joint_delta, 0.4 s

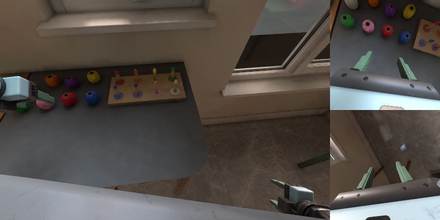R joints 88 84 -121 132 -2 -47 5, 312 -376 655, 48 0 -87, -87 1 -48, 60. L joints 123 91 -90 134 -110 79 62, 425 424 913, 41 12 -91, 30 -95 1, 72. Torso joints 361. Base. Head 7 54. Camera 202 8 1252, 58 7 -81, 12 -99 0

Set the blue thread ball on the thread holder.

B518496486
